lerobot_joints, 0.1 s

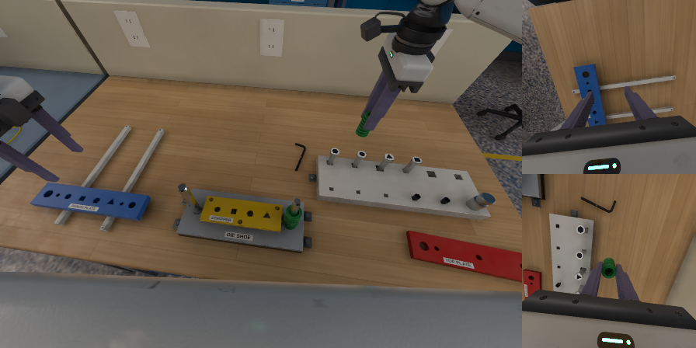R joints 93 40 -85 81 91 -97 -44, 540 -251 112, 1 -1 -100, 99 -11 1, 31. L joints 124 81 -123 102 -85 90 -76, 401 461 89, 0 0 -100, 99 -10 0, 73. Torso joints 343. Camera 141 2 449, 56 2 -83, 4 -100 0
{"right_j1.pos": 93.3, "right_j2.pos": 40.4, "right_j3.pos": -85.4, "right_j4.pos": 80.6, "right_j5.pos": 90.9, "right_j6.pos": -97.1, "right_j7.pos": -43.6, "right_grip.pos": 24, "left_j1.pos": 124.5, "left_j2.pos": 80.6, "left_j3.pos": -123.1, "left_j4.pos": 102.0, "left_j5.pos": -84.6, "left_j6.pos": 89.8, "left_j7.pos": -76.1, "left_grip.pos": 57, "t1.pos": 342.8}

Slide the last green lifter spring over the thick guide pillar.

{"right_j1.pos": 95.0, "right_j2.pos": 37.2, "right_j3.pos": -83.9, "right_j4.pos": 87.3, "right_j5.pos": 93.6, "right_j6.pos": -99.4, "right_j7.pos": -33.4, "right_grip.pos": 0, "left_j1.pos": 124.5, "left_j2.pos": 80.6, "left_j3.pos": -123.1, "left_j4.pos": 102.1, "left_j5.pos": -84.6, "left_j6.pos": 89.9, "left_j7.pos": -76.1, "left_grip.pos": 57, "t1.pos": 342.1}
